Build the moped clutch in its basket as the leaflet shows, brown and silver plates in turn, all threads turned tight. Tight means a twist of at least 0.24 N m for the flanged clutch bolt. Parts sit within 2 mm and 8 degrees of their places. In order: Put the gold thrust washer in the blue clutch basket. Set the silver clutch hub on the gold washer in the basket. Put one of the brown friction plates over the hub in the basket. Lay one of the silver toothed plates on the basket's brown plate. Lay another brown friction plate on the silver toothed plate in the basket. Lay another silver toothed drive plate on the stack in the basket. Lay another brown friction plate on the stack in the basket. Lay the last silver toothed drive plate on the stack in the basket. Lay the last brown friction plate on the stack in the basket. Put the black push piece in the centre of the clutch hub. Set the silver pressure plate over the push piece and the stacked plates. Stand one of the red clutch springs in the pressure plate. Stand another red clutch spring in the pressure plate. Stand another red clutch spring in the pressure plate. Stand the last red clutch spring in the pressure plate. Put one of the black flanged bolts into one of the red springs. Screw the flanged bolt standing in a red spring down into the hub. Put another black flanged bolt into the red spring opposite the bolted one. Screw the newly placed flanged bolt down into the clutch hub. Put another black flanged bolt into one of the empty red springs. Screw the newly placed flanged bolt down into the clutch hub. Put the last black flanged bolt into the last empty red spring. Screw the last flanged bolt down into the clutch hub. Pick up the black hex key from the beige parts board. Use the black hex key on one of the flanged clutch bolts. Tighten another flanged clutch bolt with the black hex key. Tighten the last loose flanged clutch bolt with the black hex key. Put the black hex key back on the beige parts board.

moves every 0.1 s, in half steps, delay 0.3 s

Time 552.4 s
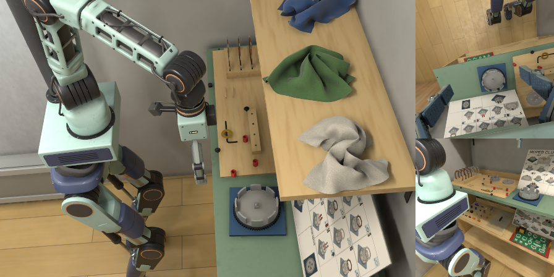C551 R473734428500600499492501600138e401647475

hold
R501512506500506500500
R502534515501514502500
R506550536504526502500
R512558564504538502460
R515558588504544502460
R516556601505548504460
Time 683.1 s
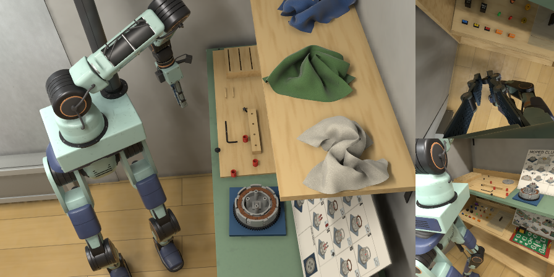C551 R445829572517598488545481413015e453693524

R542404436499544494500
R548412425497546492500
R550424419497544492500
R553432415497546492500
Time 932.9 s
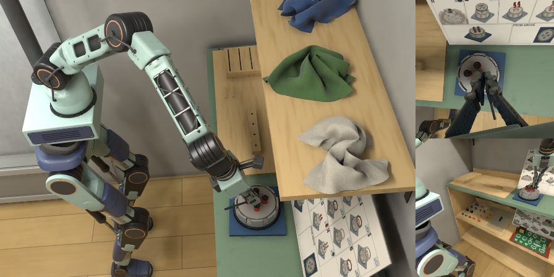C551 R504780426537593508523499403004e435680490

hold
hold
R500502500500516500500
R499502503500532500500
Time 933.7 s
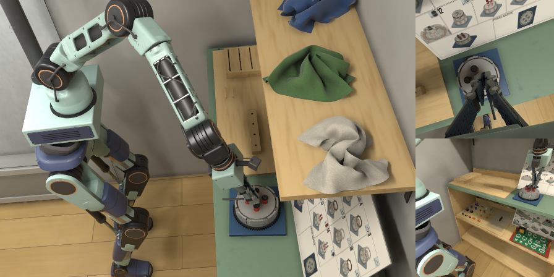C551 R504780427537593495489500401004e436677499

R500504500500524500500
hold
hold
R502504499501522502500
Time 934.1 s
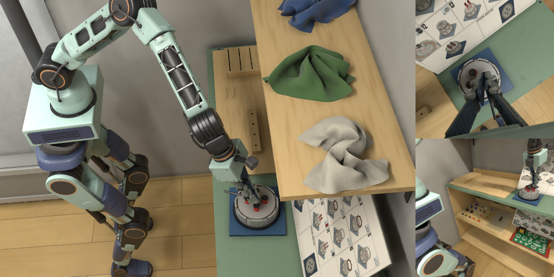C551 R504780428535593485462499407004e437678506

R501504502499544503500
R502504503498552501500
R501504502498550501500
R502504499500532500500
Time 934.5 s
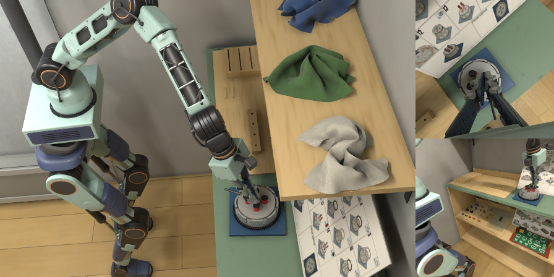C551 R504780428533593482451500413004e439679510

hold
hold
R500502496500490500500
R500500496500478500500
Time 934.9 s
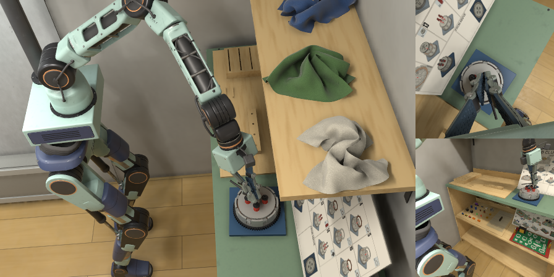C551 R505780429526593473429499429004e442683517

R498500497500474500500
R499500498500474500500
R499500498498484501500
hold
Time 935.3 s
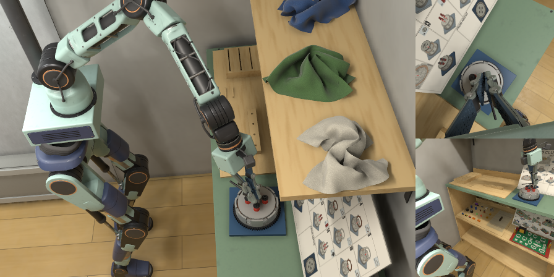C551 R505780428529593476437500423004e440680513

hold
R501498497500496500500e503504501
R501496497
R501494497500502500500
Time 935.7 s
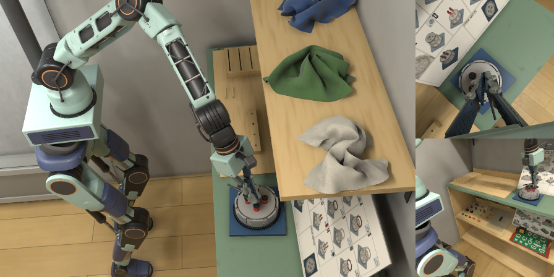C551 R505780428531593479444499417004e440679511

R501492497500506500500
R499492498
R501494502500500500500
hold
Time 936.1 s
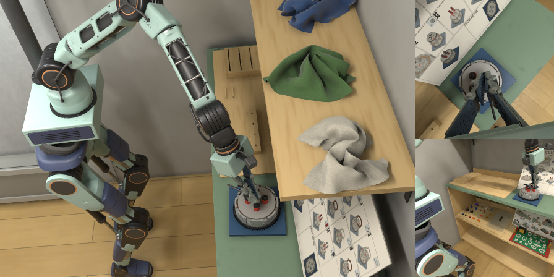C551 R505779428531593479445500417004e440680511

R501498502500498500500
hold
hold
R499490503500484504500
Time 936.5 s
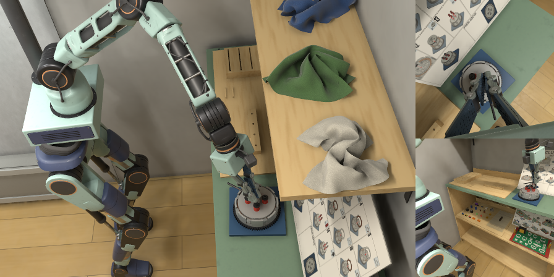C551 R505778428531593479444500417004e440680512

R500482507501462509500
R500482512504436510500
R500488519505416508500
R501494521506406506500
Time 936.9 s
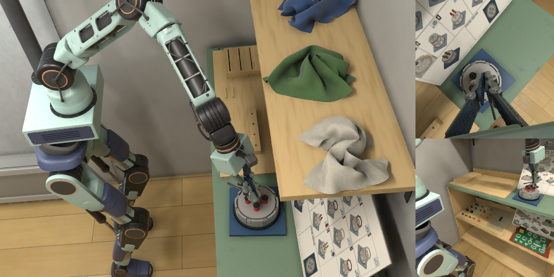C551 R505777429530593482452498412004e439679509

R500500523506406501500
R500506523507406496500
R502510522506410491500
R501514516507428489500
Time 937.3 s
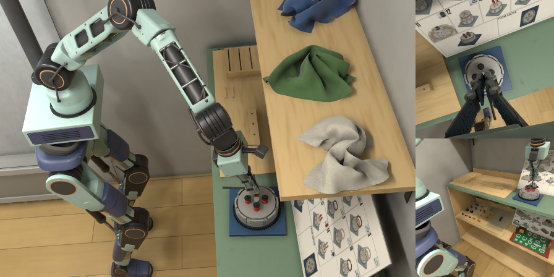C551 R505775433529596503513500401004e436678496

R499516510505450490500
R500508504503472493500
hold
R500500500
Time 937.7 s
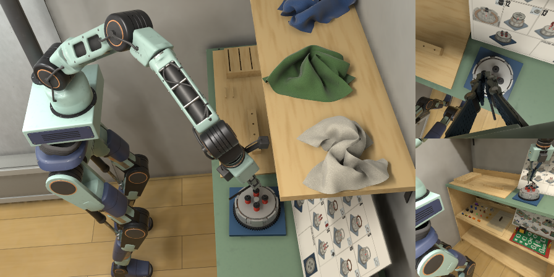C551 R505777437526594524566501425004e435683484

hold
hold
R501502502
R504504502
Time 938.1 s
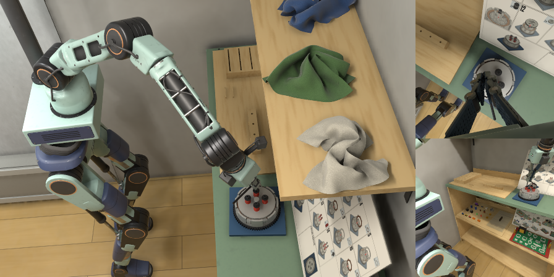C551 R505778437526593527572500431004e435684483

hold
R500502500
R500502500
R500504500
R500506500
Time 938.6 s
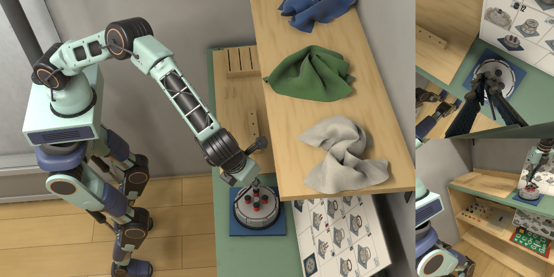C551 R506779437526593527572500430004e435685483

R500506500
R500506500
R500508500
hold
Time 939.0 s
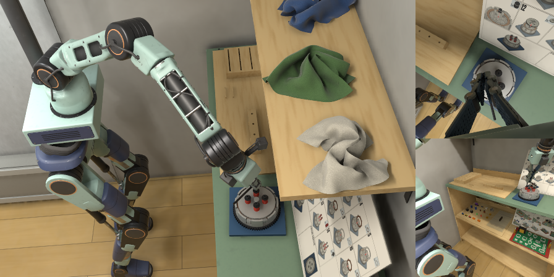C551 R506779437526593527572500430004e435685483

hold
R498502501498522501500
R497502502498542501500e496470538
R497502502500550500500
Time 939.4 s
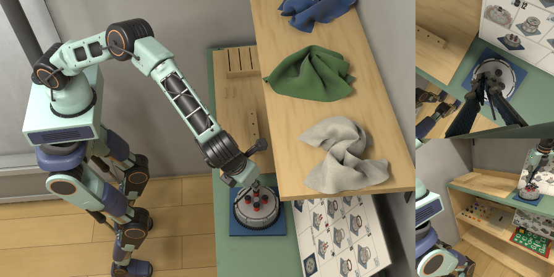C551 R506780437526593527572500430004e436685483

R498502504500552500500
R498502504500552500500
R499502503501546502500
R500502500501528502500
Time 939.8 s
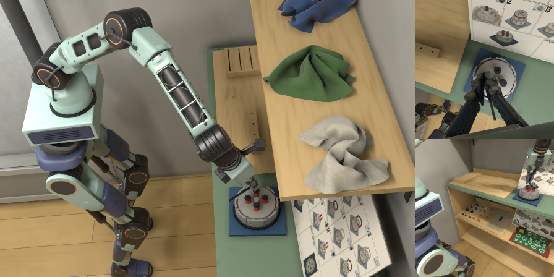C551 R505780438533593517548499412004e434678491

R500502500501510502500
hold
hold
R500502500498516501500
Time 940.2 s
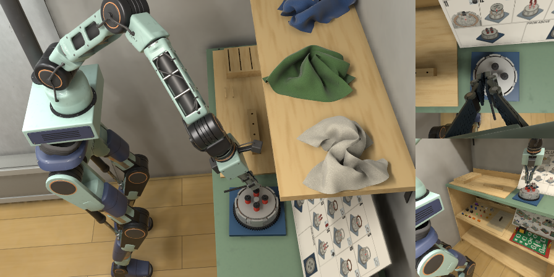C551 R505780438537593508523499403004e433675497

R498502501498534501500
R499502503500542500500
R498504501501540502500
R500504500501540502500
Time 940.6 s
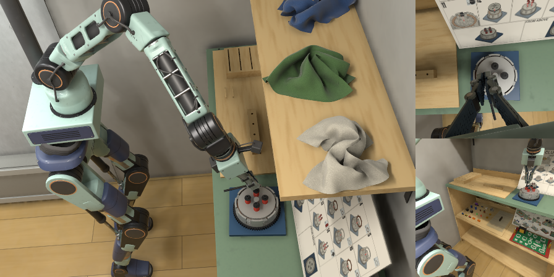C551 R505780439537593505514499401004e433674500

R500504500500538500500
R500504500500526500500
hold
hold
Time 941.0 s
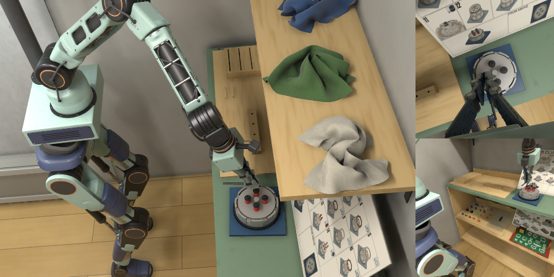C551 R505780439537593494485499401004e434673507

R499504498500524500500
R500504500498544501500
R500502500498534501500
hold
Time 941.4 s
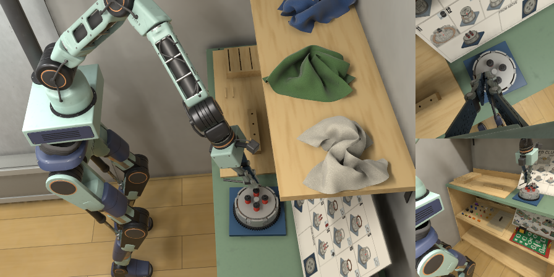C551 R505780440537593491476500403004e434673510

hold
R500504496500518500500
R499504498500532500500
R499504498498526501500
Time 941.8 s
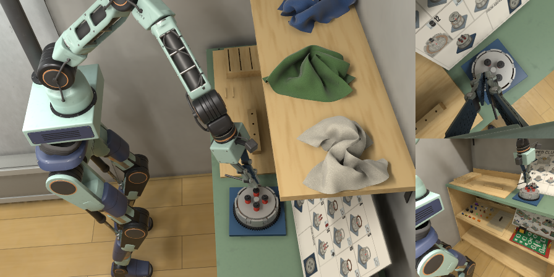C551 R505780440535592484459500409004e435674514

hold
hold
R500502496500492500500
R500500496500478500500e496496482
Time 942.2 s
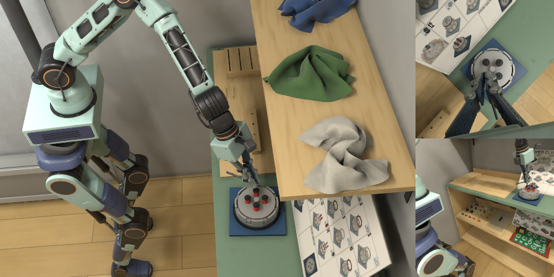C551 R505780441532592479447499415004e437675519

R500500496500472500500
R501500497500474500500
R501500497500484500500
R502500499
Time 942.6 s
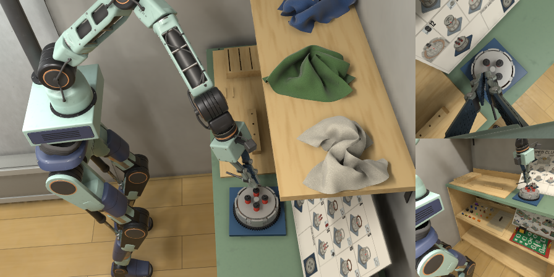C551 R505780440534592483456500410004e436675515

hold
hold
R502498499500498500500
R501496497500496500500
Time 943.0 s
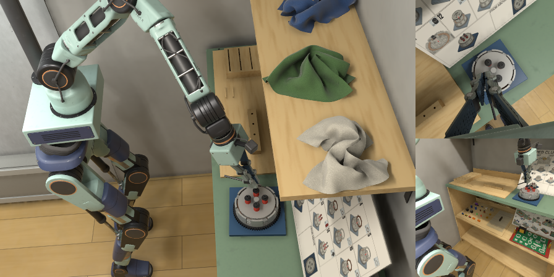C551 R505780440535593487465500406004e435674513

R499494498500500500500
R500492500500506500500
R500492500
R500494500500500500500
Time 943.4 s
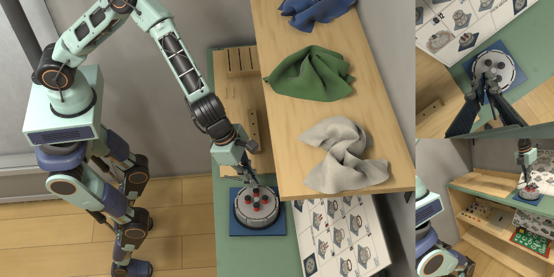C551 R505779440535593487466500406004e435674512

hold
R499500498500498500500
R500500500
hold
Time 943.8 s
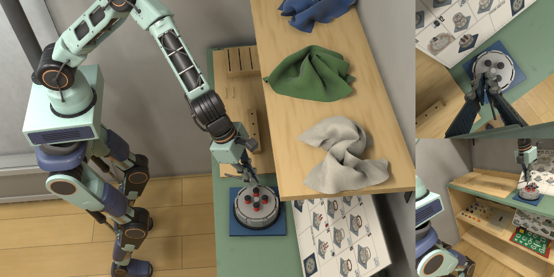C551 R505778440535593486464500407004e435673513

R500498500
R500486500497494499500
R499474503492482503500
R495476508481454503500
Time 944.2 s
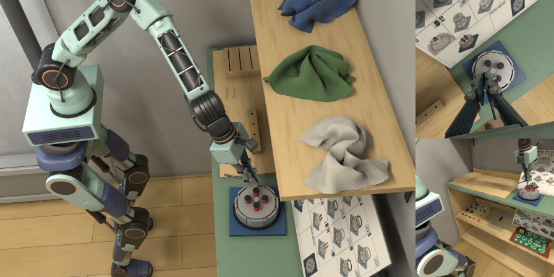C551 R505778440535593487465500406004e435673513

R496486512468428506500
R491492515458412505500
R488496522454406505500
R485498526451406505500
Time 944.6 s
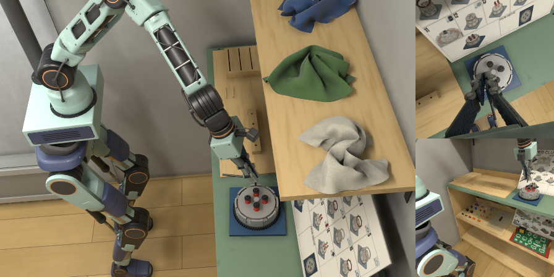C551 R504774441537592485496485401004e430669513

R485498526449406506500
R485498528446406508500
R484500531445408506500
R484502534445414506500
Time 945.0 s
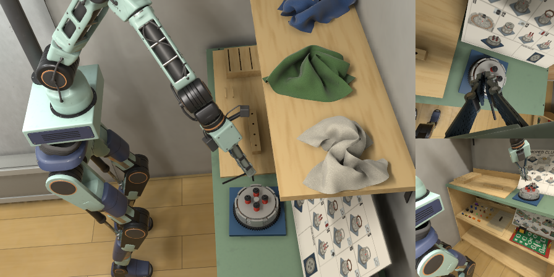C551 R502773446545587481559455434004e419660509

R481502533443418507500
R482502535441418511500
R483500537437418513500
R483502541435420513500
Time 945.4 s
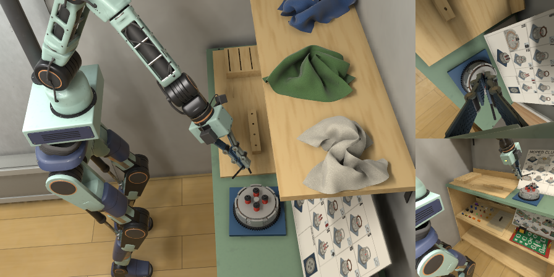C551 R498773453553581476584446505004e407654501

R484504546433420514500
R483506548431422518500
R481506549428424521500
R481508549426426525500
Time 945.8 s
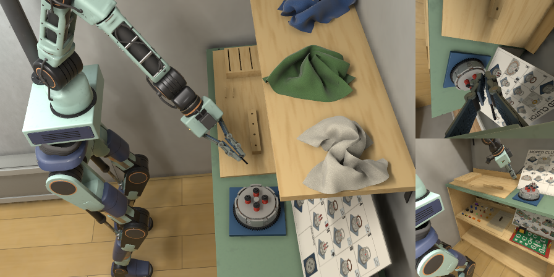C551 R494774462560575472564476573004e401652498

R483510551427428530500
R485514555426428532500
R484516557428430536500
R487520558430432539500
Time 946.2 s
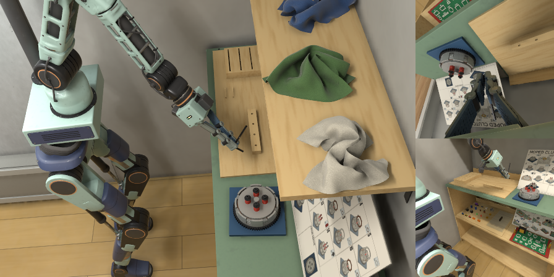C551 R491775473563570467513532594004e403651510

R491524560432432543500
R496530561437434547500
R499538562441436549500
R503550562444438547500e527552625
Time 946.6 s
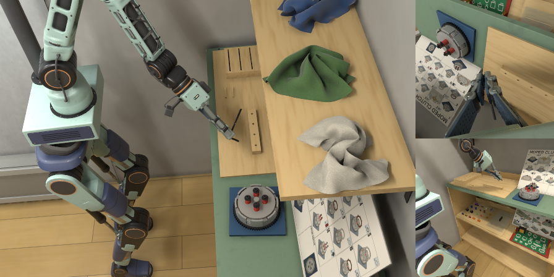C551 R489779486560571463455568557004e407653526

R506558555449442544500e527568629
R505556537461456532500e524564598
R501544521474470519500e521548555
R499524506488484510500e513522520
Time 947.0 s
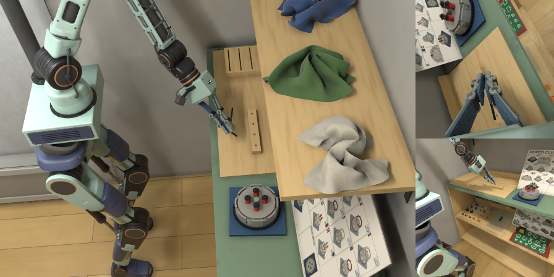C551 R490790498551575458417556500004e413663552

Re506504501
R500500500
hold
R501502502
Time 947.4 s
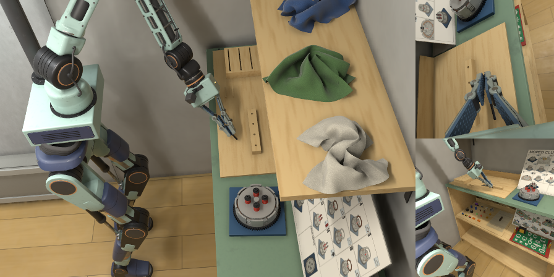C551 R490796501550575456413547482004e416670560

R501508502
R501516502499500498500
R502518503
R502516503500500500520
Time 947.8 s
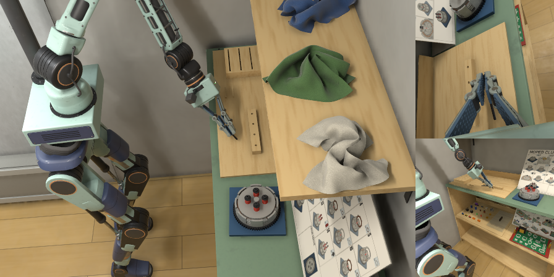C551 R490796501550575456413547482004e416670560

R501510502
hold
R500500500
hold
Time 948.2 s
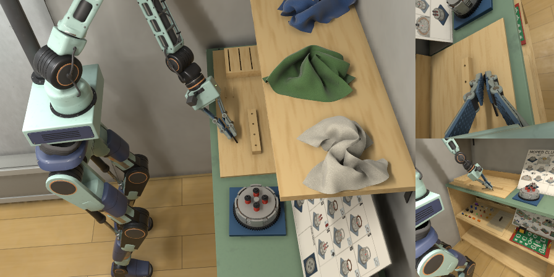C551 R490800502550575456414547482018e419672560

hold
hold
R491480508
R482462513
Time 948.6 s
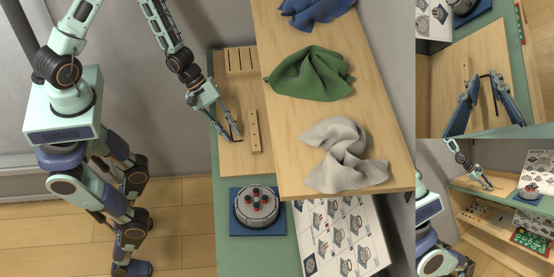C551 R490800502550575456414547482026e419672560

R475462513
R472476504500500500534
R457492492e479476482
R443508484497500499500e497476464
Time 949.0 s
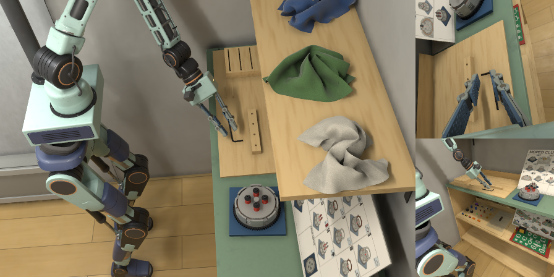C551 R487794504550575457414547482026e412669563

R444512483
R455510488
R472506494
hold
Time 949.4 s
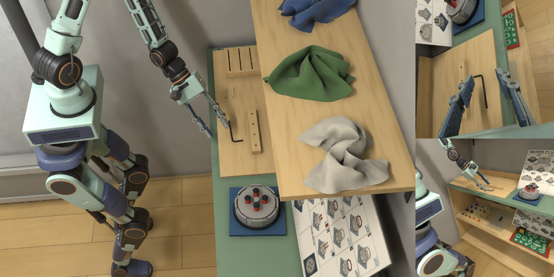C551 R477794502551574456414547481060e409664557

hold
hold
hold
hold
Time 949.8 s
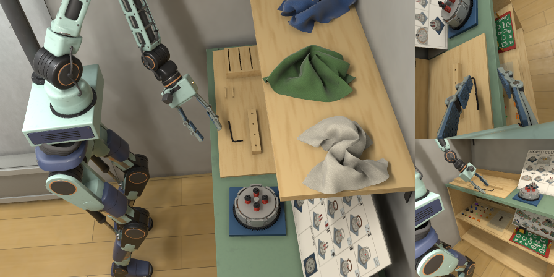C551 R473795501550574456414547481060e409663555

hold
hold
hold
hold
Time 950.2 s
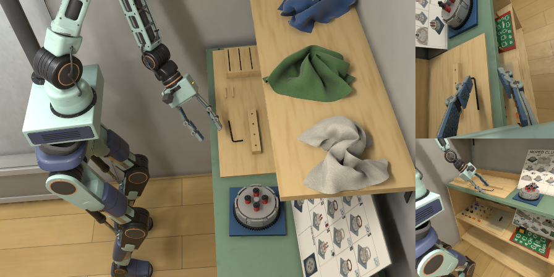C551 R473795501550574456414547481060e409663556

hold
hold
hold
hold
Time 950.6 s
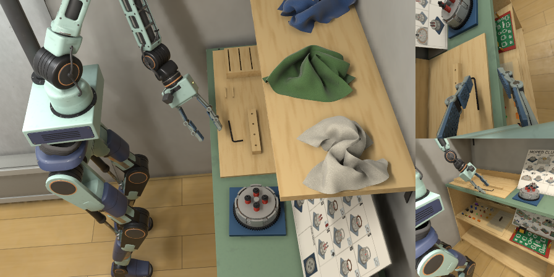C551 R473795501550574456414547481060e409663556

done
